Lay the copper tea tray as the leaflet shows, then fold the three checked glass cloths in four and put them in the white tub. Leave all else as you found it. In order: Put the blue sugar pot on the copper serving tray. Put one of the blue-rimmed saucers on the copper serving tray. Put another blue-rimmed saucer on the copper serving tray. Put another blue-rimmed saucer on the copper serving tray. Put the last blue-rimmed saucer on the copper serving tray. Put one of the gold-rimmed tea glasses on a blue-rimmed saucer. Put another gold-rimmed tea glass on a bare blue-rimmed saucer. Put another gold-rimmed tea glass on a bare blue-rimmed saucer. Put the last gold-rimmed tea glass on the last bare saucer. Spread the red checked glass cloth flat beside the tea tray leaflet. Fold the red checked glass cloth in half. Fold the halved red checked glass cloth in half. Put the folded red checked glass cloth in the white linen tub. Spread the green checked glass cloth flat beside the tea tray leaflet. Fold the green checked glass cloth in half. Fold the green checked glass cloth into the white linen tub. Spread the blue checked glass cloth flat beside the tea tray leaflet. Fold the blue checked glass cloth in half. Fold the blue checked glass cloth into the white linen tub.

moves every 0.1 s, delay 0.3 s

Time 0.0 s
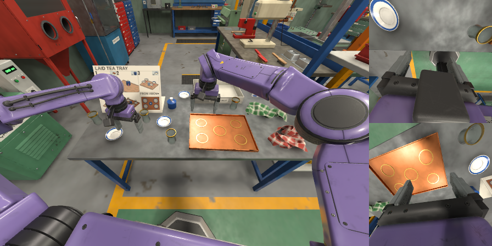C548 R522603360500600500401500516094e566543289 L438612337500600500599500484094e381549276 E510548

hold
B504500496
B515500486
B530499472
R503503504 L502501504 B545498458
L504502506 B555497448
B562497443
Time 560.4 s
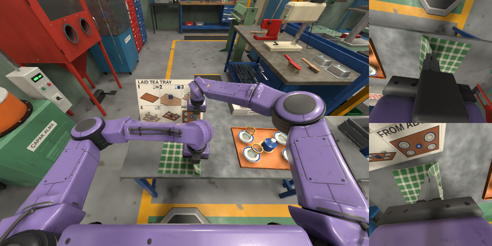C550 R513635369500600509600500495003e569560306 L509635305501600501400501505003e424585306 E500550

R459521502 L458521502
R462526501503500500500 L462526502
R466531501 L466531502
R469536501 L469536502e473522477
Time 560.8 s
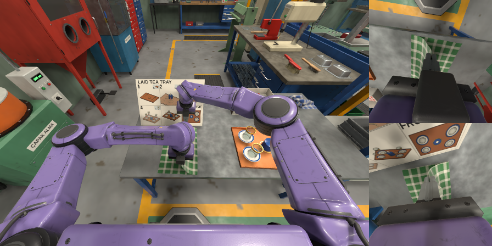C550 R499639370500599511600501495003e558564307 L495639305501600501400501505003e411589301 E500550

R472538502502500500500 L472538501
R475536501 L474537501
R478532501502500500500 L477533501
R483525500 L482526501
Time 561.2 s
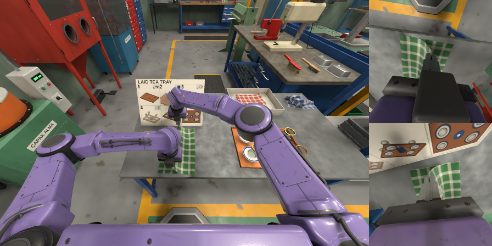C550 R489648370500599513600501495003e547571307 L484648306500600501400500505003e401594295 E500550

R488519500 L488519501
R493512500 L493511500
hold
hold
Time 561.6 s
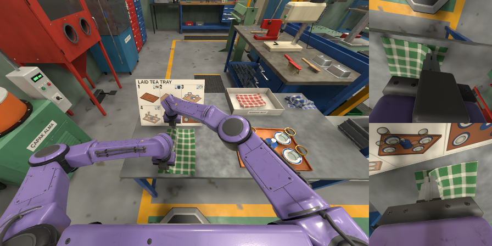C550 R482658370500599514600501495003e538581304 L477658306500600500400500505003e395599288 E500550

hold
hold
hold
R500503500 L499503500
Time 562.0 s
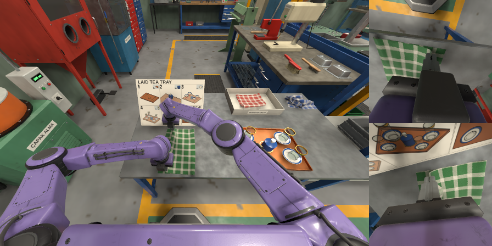C550 R480661370500599515600501494003e534584303 L475661306500600501400500505003e393600287 E500550

R500506500 L498507500e499506496
R500512500 L496513500e498508494
R501515500501500500500 L494516500e497510492
R501516500 L494516500
R501514500 L496514499
R500511500 L498511499
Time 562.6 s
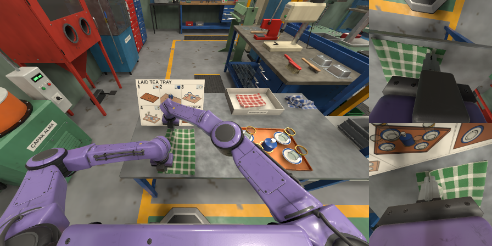C550 R480662370500599515600501494003e534585302 L475663306500600501400500505003e393601286 E500550

R500508500 L499509499
R500505500 L500507499
R500504499500499500500
R499503497 L501503497
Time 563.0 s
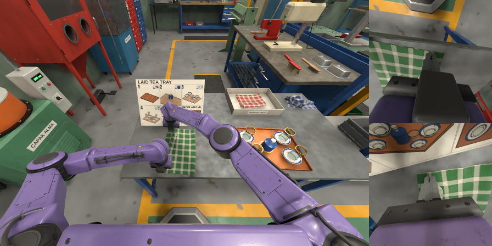C550 R480667370500599516600501494003e533588301 L473667306500600501400500505003e392603284 E500550

R499503495 L501502495500499500500
R497503492500498500500 L501502491499498500500
R497503489 L501502489499497500500
R496503488500497500500 L502502487
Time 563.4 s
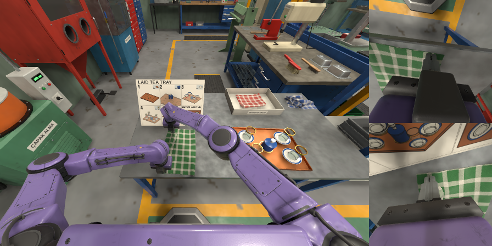C550 R480668371500599516600501495003e532589301 L473669306500600501400500505003e392604284 E500550

R496503487 L502502487500497500500
R496503489499497500500 L502502489
R497503491 L501502491
R498503494
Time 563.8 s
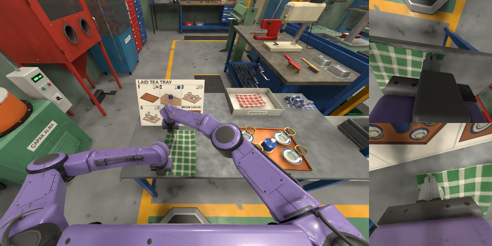C550 R479668369500599516600501496003e535587303 L473669304500600500400500503003e392604284 E500550

L500502496
hold
hold
hold
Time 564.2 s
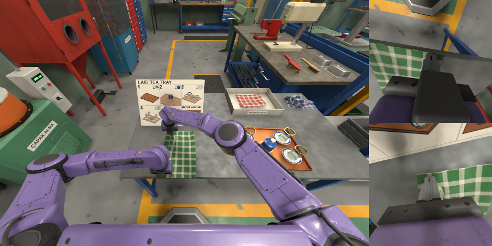C550 R478668365499599516600501499003e537585304 L474669301500600501400500501003e392604284 E500550

hold
hold
hold
R499501499 L499500500
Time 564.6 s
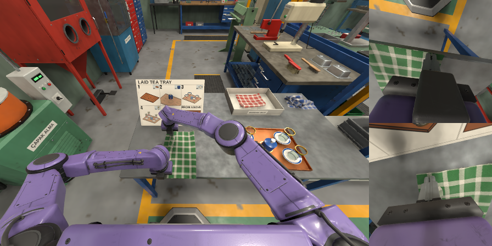C550 R478668365499599516600501499003e537585304 L474669300500600501400500501003e392604284 E500550

R499499499500500500509 L499498500499500500508
R498497499 L498497500e499500499
R498496500500500500512 L498495501500500500513e498500498
R497495500500500501500 L497495500
R497496500500500502503 L497496500500499500503
R495497500500500504500 L495498500
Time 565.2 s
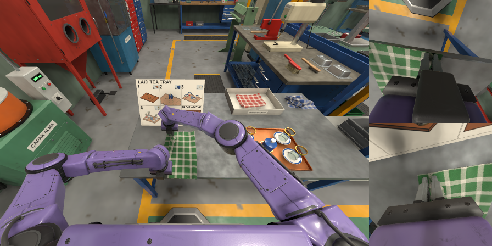C550 R478667365500599516600501499023e537584304 L474668300501600500400501501023e392604284 E500550

R493499500500500505500 L493499500
R489499500501500506500 L489499500
R484499500501500507500 L484500500
R481498500502500509500 L480500500
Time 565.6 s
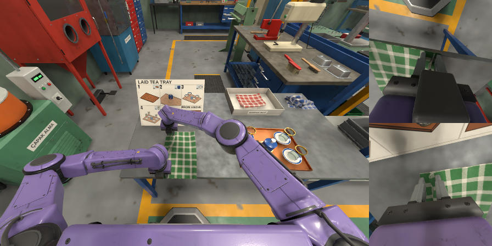C550 R477666365498599516600502499027e537584304 L473667300500600500400500501026e391604283 E500550

R478498500502500510500 L478500500500501500503
R478498500502500510500 L478499500
R479497500502501510506 L478498500500500500505e485493484
R482491498502500509500 L480492501e486493485
